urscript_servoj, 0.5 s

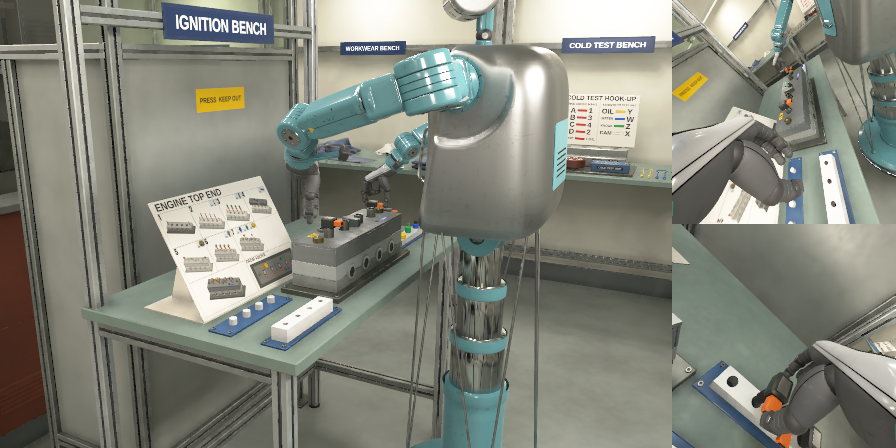R joints 60 67 -91 103 32 -40 65, 462 -354 123, -1 0 -100, 100 -1 -1, 33, tips 15 13 124, 16 78 125, 6 43 65. L joints 79 108 -95 122 118 -50 -62, 270 397 265, 0 0 -100, -50 87 0, 32, tips 16 -23 124, 24 -70 125, 6 -70 125. Torso joints 451. Base. Camera -383 1492 572, 46 -85 -25, -88 -47 0
servoj([1.0428, 1.1699, -1.5839, 1.7906, 0.5607, -0.7045, 1.1311]) # right
rq_move(168) # right
set_thumb([0.015, 0.013, 0.124]) # right
set_index([0.016, 0.078, 0.125]) # right
set_middle([0.006, 0.043, 0.065]) # right
servoj([1.3851, 1.8916, -1.6626, 2.1362, 2.0587, -0.8812, -1.0846]) # left
rq_move(170) # left
set_thumb([0.016, -0.023, 0.124]) # left
set_index([0.024, -0.070, 0.125]) # left
set_middle([0.006, -0.070, 0.125]) # left
set_torso([0.451])
set_base([0.000, 0.000, 0.0000])

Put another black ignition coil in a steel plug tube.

servoj([1.2346, 1.1345, -1.5397, 2.0305, 0.7829, -1.0706, 1.1080]) # right
rq_move(207) # right
set_thumb([0.016, 0.030, 0.122]) # right
set_index([0.017, 0.062, 0.122]) # right
set_middle([0.006, 0.044, 0.063]) # right
servoj([1.3858, 1.8921, -1.6614, 2.1363, 2.0594, -0.8827, -1.0843]) # left
set_thumb([0.016, -0.024, 0.124]) # left
set_middle([0.006, -0.071, 0.125]) # left
